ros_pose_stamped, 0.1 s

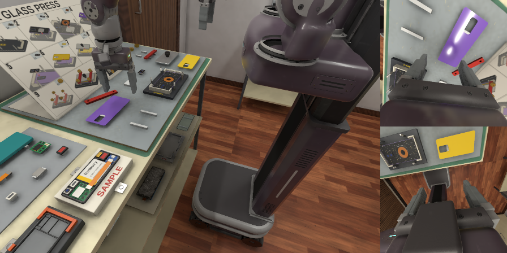R 314 -156 1057, 0 0 -100, 0 -100 0, 94. L 497 192 920, -2 -1 -100, 96 28 -2, 78. Base. Camera 141 636 1253, 18 -71 -68, -95 -30 6
right_pose: {position: {x: 0.3137, y: -0.1562, z: 1.0572}, orientation: {x: -1.000, y: 0.000, z: 0.001, w: 0.000}}
right_gripper: {position: 0.0940}
left_pose: {position: {x: 0.4966, y: 0.1923, z: 0.9203}, orientation: {x: -0.601, y: -0.799, z: 0.011, w: 0.002}}
left_gripper: {position: 0.0779}
base: {forward: 0.0000, left: 0.0000, turn_left: 0.000}

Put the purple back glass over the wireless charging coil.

right_pose: {position: {x: 0.3139, y: -0.1559, z: 1.0571}, orientation: {x: -1.000, y: 0.000, z: 0.000, w: 0.000}}
left_pose: {position: {x: 0.5120, y: 0.2258, z: 0.9111}, orientation: {x: -0.684, y: -0.729, z: 0.004, w: 0.002}}
base: {forward: -0.0002, left: -0.0001, turn_left: 0.000}
